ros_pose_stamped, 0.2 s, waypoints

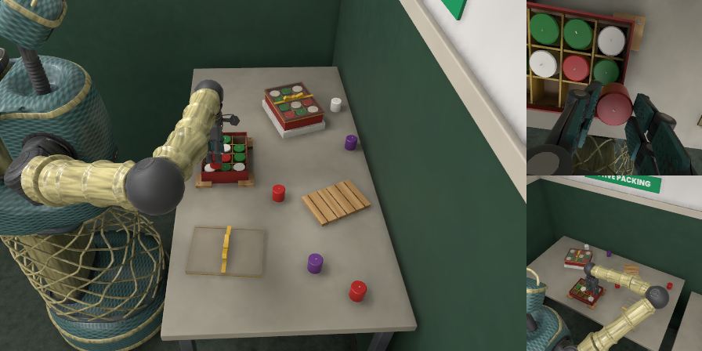R 530 9 130, 1 0 -100, -7 -100 0, 40. Base. Camera 698 -1057 1098, -1 71 -71, 100 2 1
pose: {position: {x: 0.5298, y: 0.0087, z: 0.1300}, orientation: {x: 0.999, y: -0.036, z: 0.005, w: 0.002}}
gripper: {position: 0.0405}
base: {forward: 0.0000, left: 0.0000, turn_left: 0.000}

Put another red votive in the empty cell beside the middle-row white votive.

pose: {position: {x: 0.5185, y: 0.0566, z: 0.1363}, orientation: {x: 1.000, y: -0.007, z: 0.006, w: 0.000}}
gripper: {position: 0.0296}
base: {forward: 0.0002, left: 0.0000, turn_left: 0.000}
